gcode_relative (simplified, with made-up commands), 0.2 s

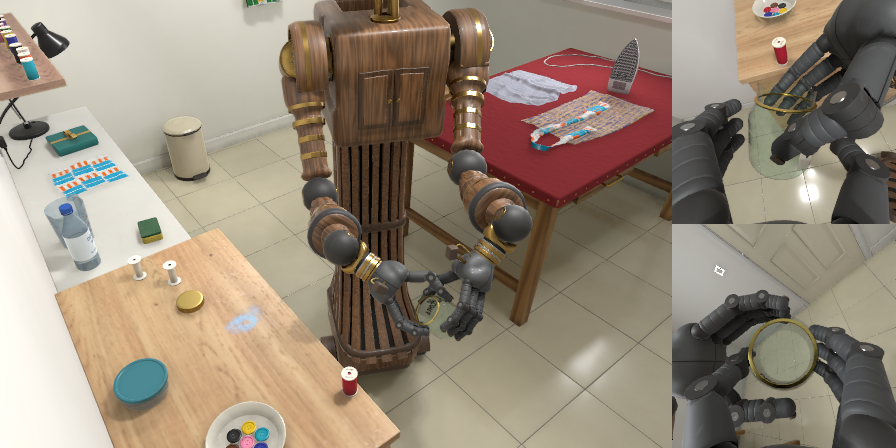R 736 -61 111, 59 71 -39, 29 -63 -72, 67, tips 0 -43 145, 23 36 146, 0 41 147, -23 38 147. L 736 -47 108, 28 -68 -68, -96 -19 -20, 96, tips 0 58 145, 23 -56 147, 0 -56 147, -23 -56 147. Camera 1426 -355 895, -79 12 -60, 17 99 -3

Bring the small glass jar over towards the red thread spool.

T1 G91 G1 X1.9 Y2.1 Z0.1 A0.0 B0.0 C0.0 S51.7
T2 G91 G1 X0.9 Y1.0 Z0.0 A0.0 B0.0 C0.2 S96.0
